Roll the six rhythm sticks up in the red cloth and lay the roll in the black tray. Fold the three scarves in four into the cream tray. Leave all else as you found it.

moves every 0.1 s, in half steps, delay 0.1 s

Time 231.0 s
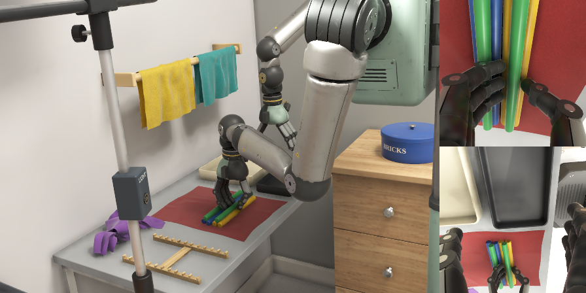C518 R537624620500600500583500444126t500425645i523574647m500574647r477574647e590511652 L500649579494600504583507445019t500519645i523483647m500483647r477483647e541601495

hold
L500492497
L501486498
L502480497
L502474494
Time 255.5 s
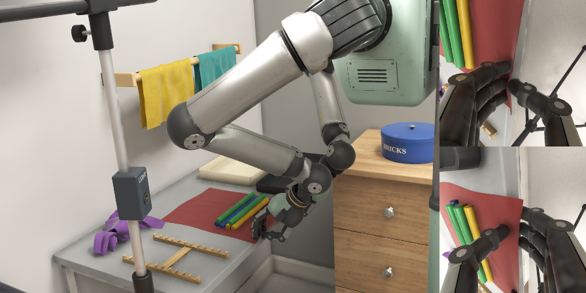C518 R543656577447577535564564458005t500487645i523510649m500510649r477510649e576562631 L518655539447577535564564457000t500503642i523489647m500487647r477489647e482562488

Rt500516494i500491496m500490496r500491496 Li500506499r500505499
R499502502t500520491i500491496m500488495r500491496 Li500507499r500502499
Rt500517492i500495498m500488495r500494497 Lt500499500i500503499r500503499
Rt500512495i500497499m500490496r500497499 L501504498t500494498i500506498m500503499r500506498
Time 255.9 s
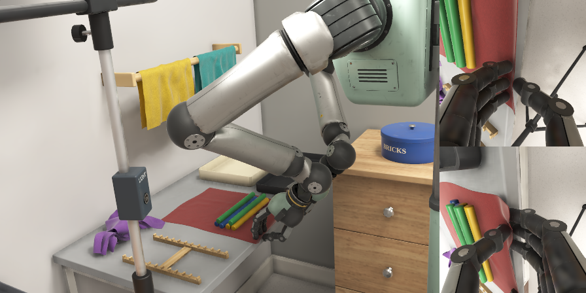C518 R543656577447577535564564458000t500490645i523500645m500507648r477500645e576562631 L518655539447577535564564458003t500509645i523491648m500489647r477491648e482562488

Rt500508497i500499500m500492497r500499500 Lt500488495i500509496m500506498r500509497
Rt500507497i500501500m500493497r500500501 Lt500485492i500512495m500508497r500512495
Lm500508497
hold
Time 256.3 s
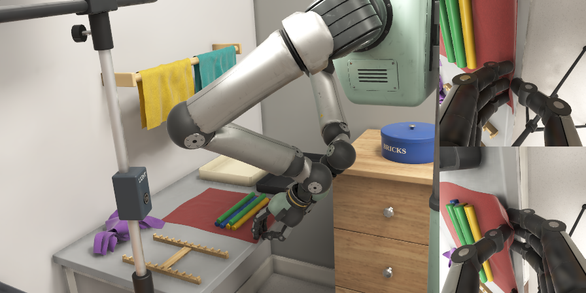C518 R543656577447577535564564458000t500490645i523500645m500507649r477500646e576562631 L518655539446576536564564458000t500505644i523493647m500489646r477493647e482562488

Rr500499499
hold
Ri500499500
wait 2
R499498502 L501502498
R498490503498500499500 L498496499498502496500
R497482505497500498500 L497488500496502495500
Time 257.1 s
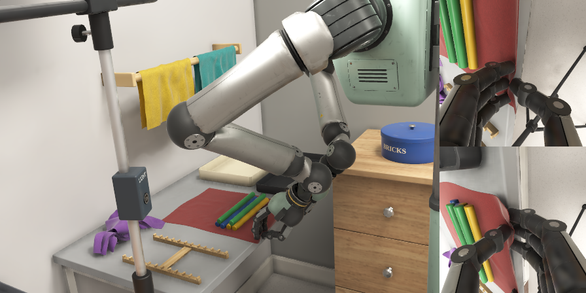C518 R543656577447577535564564458000t500490645i523501646m500507648r477501646e577562632 L518655539447577535564564458000t500504643i523495646m500489646r477496646e482562487

R495476504496502495500 L496480502495500494500
R492472501496502492500 L497476505494500491500
R493472503494500491500t500508497m500492497 L492476504494500491500r500501500
R492472504493500493500t500509497r500498499 L494474508495500489500
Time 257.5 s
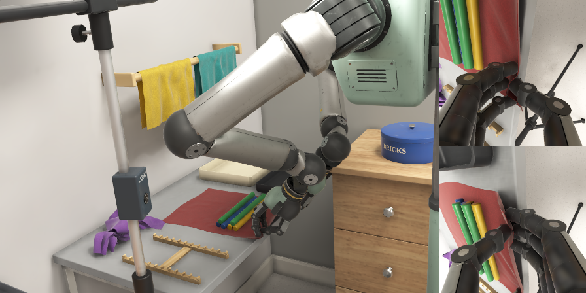C518 R541651577451581533567559455000t500490645i523500646m500507648r477501646e593566637 L517651540452581532567558455000t500504643i523499645m500488646r477502643e483566472

R490474508493500493500t500510496i500499499m500491496 L491474509495500489500
R484476501493500493500i500498499r500497499 L496476517495502489500m500510497
R486480502493500493500t500511495m500490495 L495480514494502491500
R488482511494500491500t500511495m500489496r500497499 L485480507495500494500
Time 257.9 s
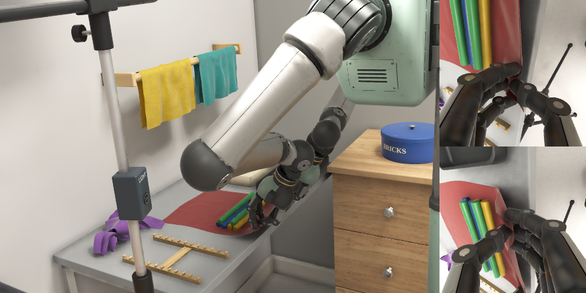C518 R539646578456585528571552453000t500491645i523499645m500508648r477500646e610575635 L516646543458586529572551452000t500504643i523501644m500488647r477502643e493576456

R485480511496498492500t500512494i500498499m500488495 L487476515496502495500t500490495e613564455
R487482515494500491500t500512494r500497498 L483480510494500491500e636570466
R484482516494502491500t500513494i500498499m500487495 L478482507492498490500e654570496
R486484517494502488500t500514493r500497498 L477482505492498490500e655562533
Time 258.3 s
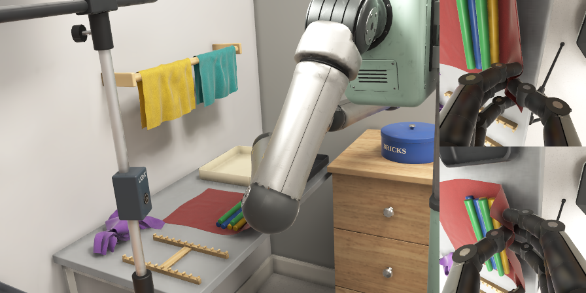C518 R536643580463590523575544451000t500491645i523497644m500508648r477498645e631590618 L513643545465590525575543449000t500502642i523502644m500487647r477502643e521592444

R482484522492502487500i500498499m500486494r500496498 L475484504490498490500
R485486521492502487500t500515492e494536401 L476488503488498489500
R482486522492502487500t500516492e473524424 L475488507489500488500
R481488521493502485500r500494497e461518434 L476490510489500488500
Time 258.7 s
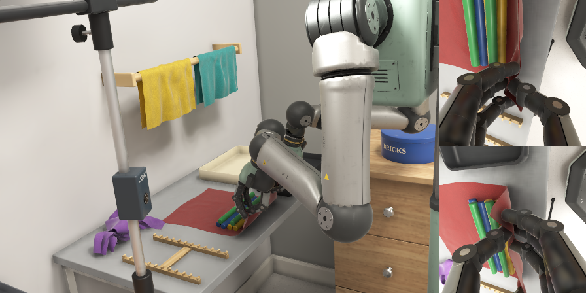C518 R533640583472594517579533448000t500491645i523496643m500508648r477500646e635601593 L509640546473595518579533448000t500502643i523499645m500487647r477502643e553603456

R481488521493502485500e454514443 L476490510489498488500
R479488519492502487500 L473488510489498488500
R479490519494500488500m500485494 L475492512491500489500
R479492519494500488500 L475492512490500490500
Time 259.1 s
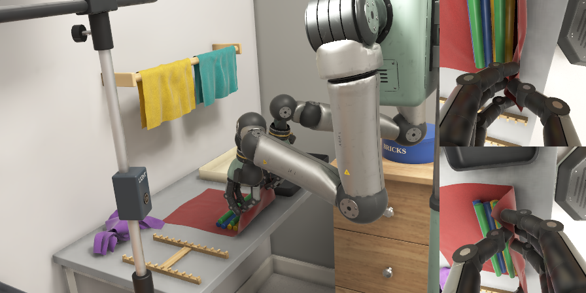C518 R529638586483598510582520446000t500492645i523495643m500509649r477501646e625604578 L504638549484598511582520446000t500502642i523498645m500487647r477502643e564604476

R480494518495502489500 L478494511491500491500
R484494516497502493500 L483494507495500494500
R492494511498502496500 L488494504495500497500
hold
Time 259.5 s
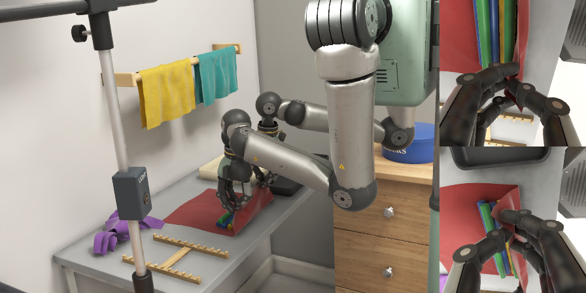C518 R524637589491599505583511445000t500492645i523495643m500509649r477501646e615604573 L500638552492600506583510445000t500502642i523498645m500487648r477502643e562603487

hold
hold
Le490502490
Le484504484
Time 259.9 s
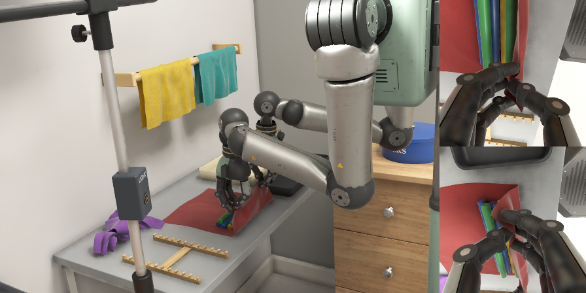C518 R524637589491599505583510445000t500492645i523495643m500509649r477501646e615604573 L500638552492600505583509445000t500502642i523498645m500487648r477502643e562603488

Le484504481
R498496506503500500500 L496496499e483504486
R495496507501500498500 L492496501498500499500e482502497
R490498510499502494500 L489498505498500496500e480500511
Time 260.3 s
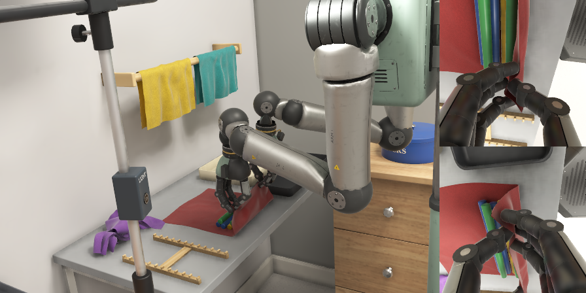C518 R524637589491600505583510445000t500492645i523495643m500509649r477501646e614605574 L500638552492600505583509445000t500502642i523498645m500487648r477502643e560604484

R486498512497502493500 L484498508496500495500e479496522
R484498513496502492500 L482498512495498494500
R481500513497500490500 L481498513493498493500
R481500513497500490500 L481498513493500493500
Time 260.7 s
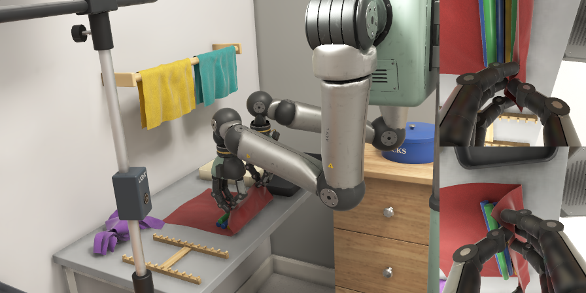C518 R522638590497600502583504445000t500492645i523495643m500509649r477501646e608604573 L498638554497600502583504445000t500502642i523498645m500487648r477502643e556603488

R482500512496502492500 L482500512495500494500
R482500512496502492500 L484500513495500494500
R482502512497500493500 L484500513495500494500t500490495e467494519
R482502512497500493500 L482502512495500494500r500501500e466494513
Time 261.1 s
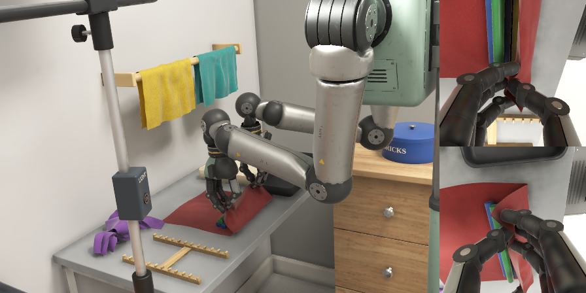C518 R518639592504600498583495445000t500492645i523495643m500509649r477500646e601602573 L494639556504600498583496445000t500502642i523499645m500487648r477502643e552602495

R483504510497500493500 L483504510496500495500e469494513
R485506511496500495500 L483504510496500495500m500512495
R485506511498500496500 L485506511495500497500i500505498
R486506510498502496500 L485506511495500497500
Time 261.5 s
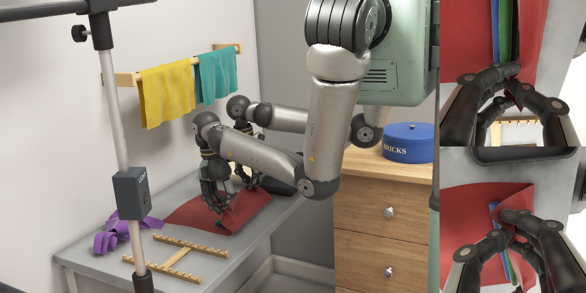C518 R515641595510599494583488445000t500492645i523495643m500509649r477499645e593600574 L491641558510599494582488445000t500502643i523499645m500487648r477503643e545600499

R488508511499502494500 L486508510498500496500e471494509
R489510509498500496500 L487508508498498496500m500513495
R491506506498500496500 L489506505
R495502504 L492500504498500499500
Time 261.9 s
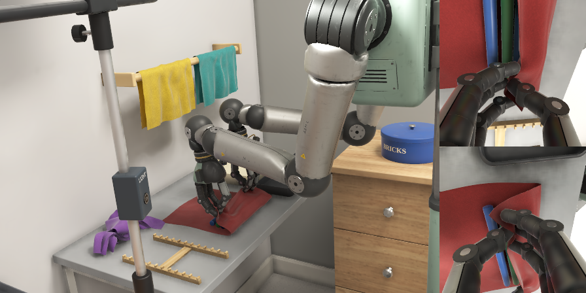C518 R512644596514599492582484445000t500492645i523495643m500509649r477499645e589598575 L488644560514599491582484445000t500502643i523499645m500487648r477503643e541599500

R499500504 L496498502
hold
R502498501
hold
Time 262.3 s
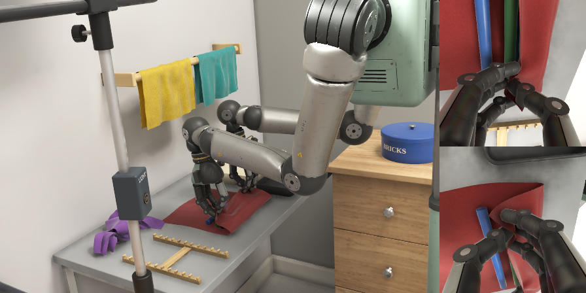C518 R512644597515599491582483445000t500492645i523495643m500509649r477499645e588598575 L488644561514598491582483445000t500502643i523499645m500487648r477503643e540599501

hold
hold
hold
hold
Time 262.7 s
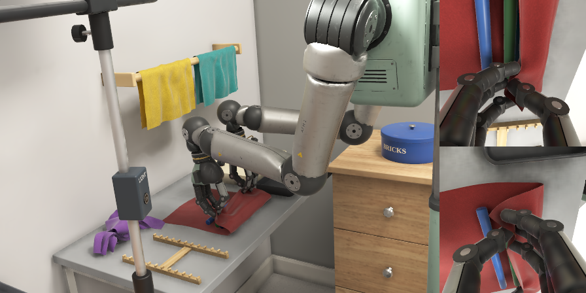C518 R511644597515599491582483445000t500492645i523495643m500509649r477499645e588598575 L488644561514599491582483445000t500502643i523499645m500487648r477503643e540599501

R500502500502500504500 L499500502501500506500
R498504499503500507500 L499504504504500508500
R497506498504500508500 L500506503506500509500
R498506496504500508500 L500504503504500508500
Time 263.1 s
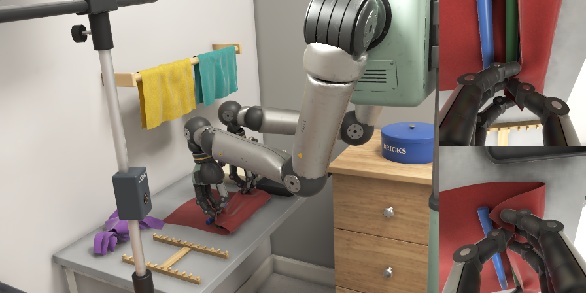C518 R511645597512599492582485445000t500492645i523495643m500509649r477498645e589599575 L487645561512599492582486445000t500502643i523500645m500487648r477503643e541600500

R500504497i500499500 L500502503
L502500501502500501500
R500498500502500501500
hold
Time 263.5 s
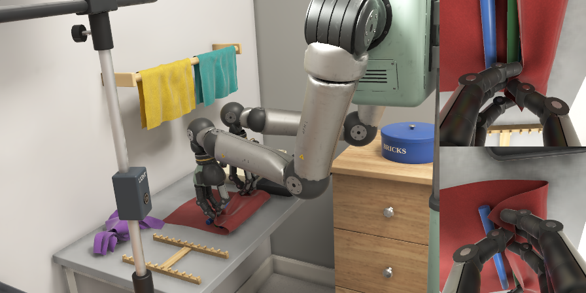C518 R510646597509599494583489445000t500493645i523495643m500509649r477497644e591599575 L487646562508599494583490445000t500502643i523501644m500487648r477503643e541600498

hold
hold
Rt500512493i500502500m500487494r500500499 Lt500493496i500500499m500511496r500498501
Rt500501498i500513503m500498497r500510502 Lt500505500i500490502m500503498r500488503
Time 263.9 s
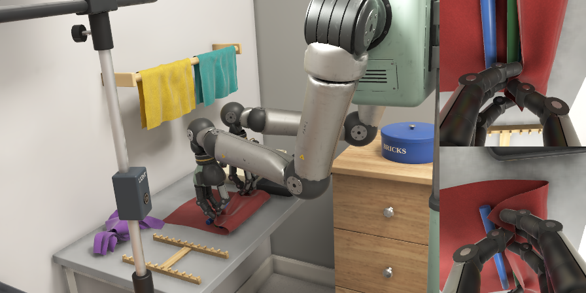C518 R510646597509599495583490445000t500493645i523494643m500509649r477497644e591599575 L487646562508599494583490445000t500502643i523501644m500487648r477503643e541600498

Rt500488500i500522504m500509498r500522503 Lt500518502i500481503m500494499r500478503
Rt500483501i500525503m500513498r500518502 Lt500522503i500484502m500490499r500482502
Rt500483501i500518501m500514499r500516501 Lt500520502i500484501m500489500r500484501
Rt500490501m500508500r500510500 Lt500511501m500494500
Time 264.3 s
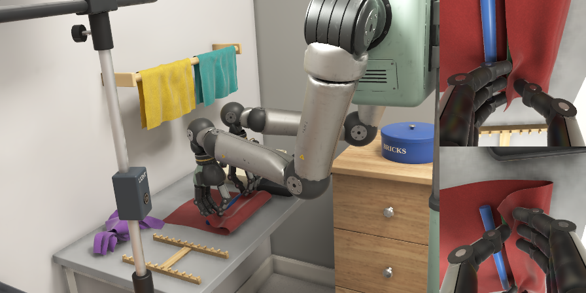C518 R510646597509599495583490445018t500482645i523516647m500518646r477515646e591599575 L487646562508599494583490445018t500517645i523485646m500481647r477485646e541600498

hold
Lr500497500
Rt500499500
hold
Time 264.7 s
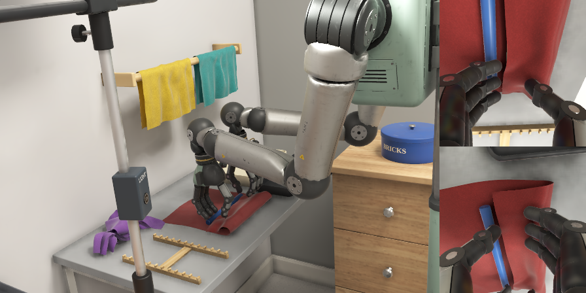C518 R510646597509599495583490445029t500476645i523523646m500523647r477523646e591599575 L487646562508599494583490445030t500525645i523478646m500477647r477478646e541600498

hold
hold
R499490502t500498500i500502500m500502500r500502500 L499490502500500503500t500501500i500498500m500498500r500499500
R498482503500500503500t500497500i500503500m500503500r500503500 L495480504t500503500i500497500m500497500r500497500
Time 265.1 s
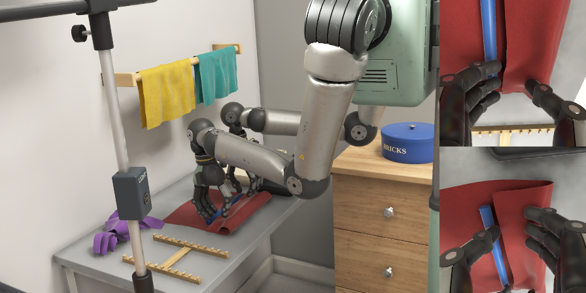C518 R510646597509599495583490445030t500475645i523523646m500523647r477523646e591599575 L487646562508599494583490445030t500525645i523477647m500477647r477477646e541600498

R493472507502500504500i500503500 L491472506502500504500i500497500
R486470512502500504500 L485468511504500505500
R467480523502500504500 L467480523504500505500
R451496531502500504500 L450496533504500505500
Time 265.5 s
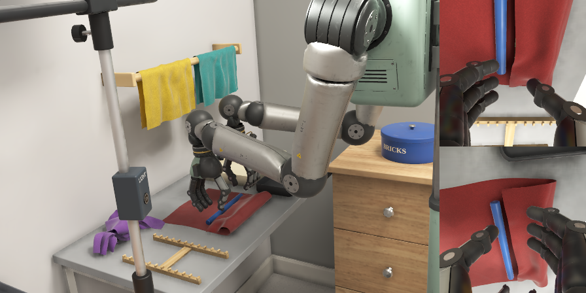C518 R507641599506600496583493445035t500473645i523526647m500526647r477526647e589599576 L484640564505600496583494445035t500527645i523474647m500474647r477474647e540600499

R442506540502500504500 L442506537504500505500
R442512540502500504500 L442512537504500505500
R442512537502500504500 L444512538504500505500
R443512536504500505500 L445512537504500505500
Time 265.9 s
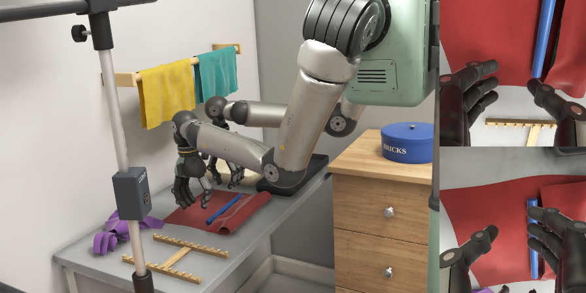C518 R494643608504600497583495445036t500473645i523526647m500526647r477526647e579593581 L471643573502600498583498445035t500527645i523474647m500474647r477474647e530595505

R450514533 L450514533504500505500
R459518527502500504500e457460533 L458516529504500505500
R471520516e468468529 L472518519
R484520508e480480518 L486520510
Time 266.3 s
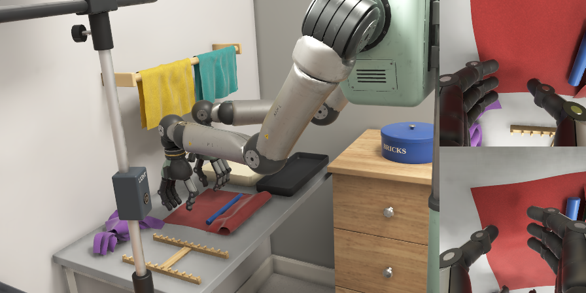C518 R484647615502600499583498445036t500472645i523526647m500526647r477526647e569585587 L460646580499600500583501445035t500528645i523474647m500474647r477474647e521589511

R494520505 L493520503
R498518503 L496520502
R499516502 L496516502
R499512502 L499510502
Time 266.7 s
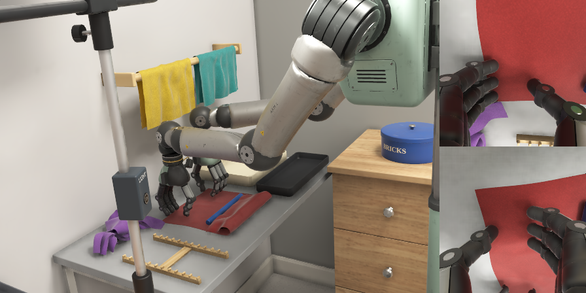C518 R482652616501600499583498445036t500472645i523526647m500526647r477526647e566583590 L458651581499600500583501445035t500528645i523474647m500474647r477474647e518586512

L500504500
R501500498
hold
hold
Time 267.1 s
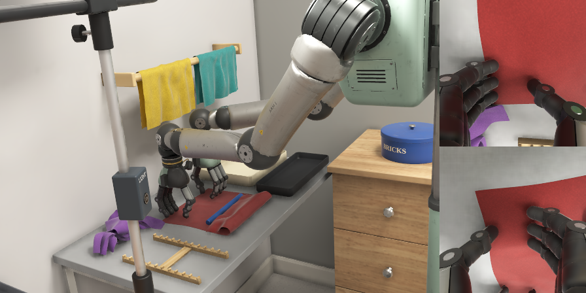C518 R481653616501600499583498444036t500472645i523526647m500526647r477526647e566582591 L458652581498600501583502445035t500528645i523474647m500474647r477474647e518586513

hold
hold
L501500498
R503500500 L501502498
R503504500 L503504500
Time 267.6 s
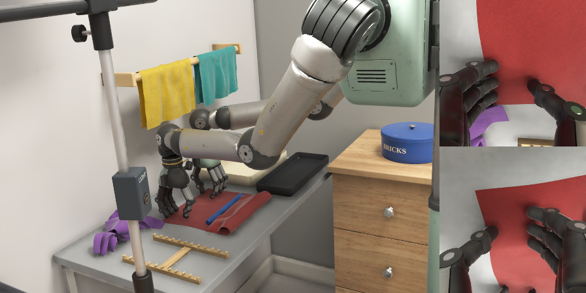C518 R481653616501600499583498444036t500472645i523526647m500526647r477526647e566582591 L458653581498600500583502445036t500528645i523474647m500474647r477474647e518586513

R503504500 L503504500
R501504498
hold
R503504500
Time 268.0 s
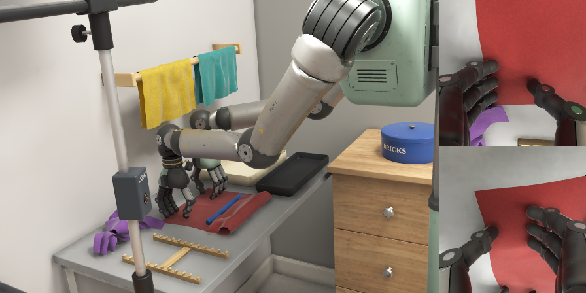C518 R481654616501600499583499444035t500473645i523526646m500526647r477526647e566582591 L458653581499600500583501445035t500527645i523474647m500474647r477474647e518586513

Rt500499500 L501504498
Lt500501500
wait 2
L503504500
Rt500498500
hold
Rt500498501
R504504498t500502500i500497500m500497500r500497500 Lt500497500i500503500m500504500r500503500
Rt500504500i500496500m500495500r500495500 L504504498t500496500i500505500m500505500r500505500
R507504497i500496500 L505506496m500505500
R508506496t500504500i500496500m500495500r500495500 L505506496t500496500i500505500m500505500r500505500
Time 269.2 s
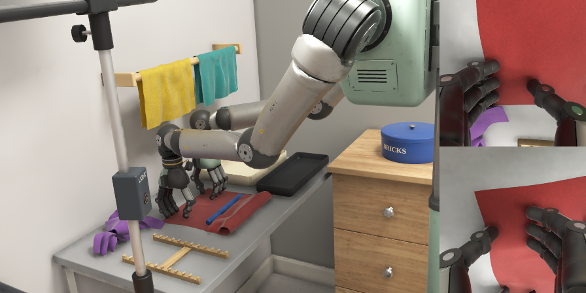C518 R481654616501600499583499444033t500473644i523524646m500524646r477524647e566582591 L458653581499600500583501445032t500526645i523476647m500477647r477476647e518586513

Rt500504500i500496500m500495500r500495500 L505504496t500496500i500505500m500505500r500505500
R507504497i500496500m500495500r500495500 L505504496i500505500m500505500r500505500
R507506497t500504500i500496500m500495500r500495500 L505506496t500496501i500505500m500505500r500505500
R507506497i500496501m500495500r500495500 L505506496i500505500m500505500r500505500
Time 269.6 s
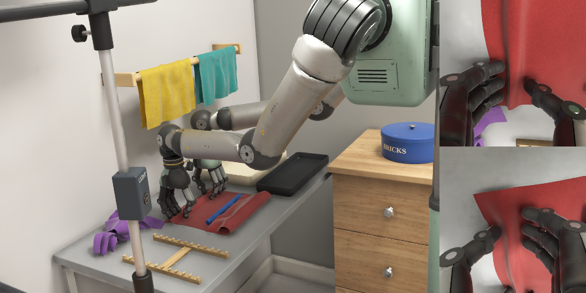C518 R482654616501600499583499445022t500478644i523519646m500518646r477517647e567583590 L459653581499600501583502445021t500522644i523483647m500483647r477483646e518587512

R507506497t500503501m500496500r500495500 L505506496t500496501i500505500m500505500r500505500
R507504497t500503501i500496501m500496500r500495500 L505506496t500496500i500505500m500505500r500505500
R507506497t500503500i500496500m500495500r500495500 Lt500495500i500505500m500505500r500505500
R507506497t500504500i500495500m500495500r500495500 L504504498i500505500m500505500r500505500
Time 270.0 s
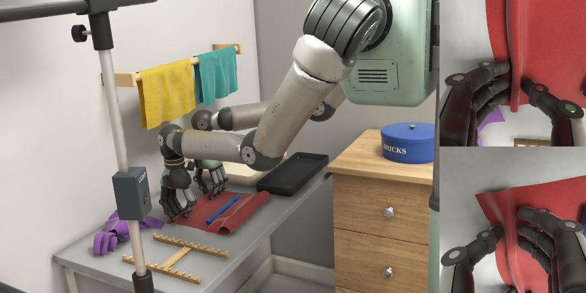C518 R483654615501600499583499444015t500481645i523515647m500514646r477513647e567583590 L460653580499600500583501445013t500519645i523488647m500488647r477488647e519587512

R507506497t500504500i500495500m500495500r500495500 L505504496t500496500i500505500m500505500r500505500
R507506497t500504500m500495500r500495500 L505506496t500496500i500505500m500505500r500505500
Rt500504500i500496500m500495500r500495500 L505506496t500496500i500505500m500505500r500505500
R506504499t500504500i500496500m500495500r500495500 Lt500496501i500505500m500505500r500505500
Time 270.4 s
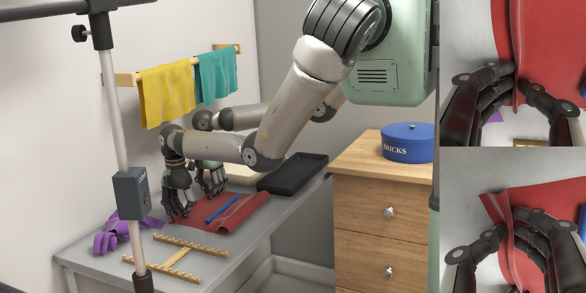C518 R483654615501600499583499444005t500485644i523510646m500508646r477507647e568584590 L460653580498600501583502445002t500514644i523493647m500494647r477493647e520588511

Ri500496500m500495500r500495500 Lt500496501i500505500m500505500r500505500
R503506500t500503501i500496500m500495500r500496500 L502506497t500499500i500501500m500501500r500501500
Rt500504501i500496501m500495500 Lt500493497i500504498m500506497r500504498
Rt500505500i500496500m500499499 Lt500486494i500507497m500510496r500506497
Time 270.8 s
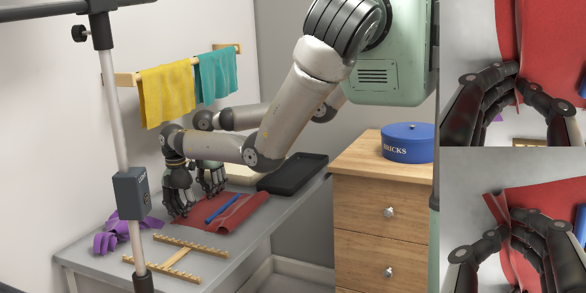C518 R484654615501600499583499445000t500488645i523505646m500505647r477502647e568584590 L460653580498600501583502445000t500512645i523498647m500495648r477498647e520588511

Rt500502499i500499500m500497499 Lt500483492i500509496m500512495r500508496
Rt500508496i500497498m500493497r500495497
Rt500513494i500495497m500489496r500492496
Rt500517492i500493496m500487495r500490495
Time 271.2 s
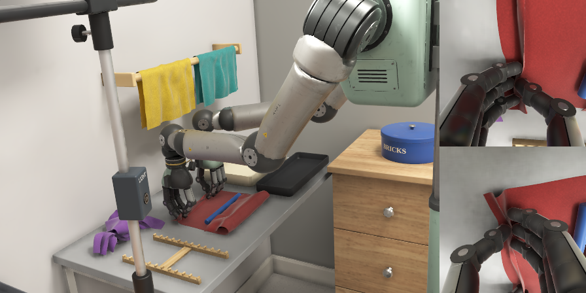C518 R483654615501600499583499445000t500489645i523502646m500506647r477501647e568584590 L460653580498600501583502445000t500511645i523502645m500495647r477505643e520588511

hold
Ri500497499
hold
L501504496
R507502497 L502500497
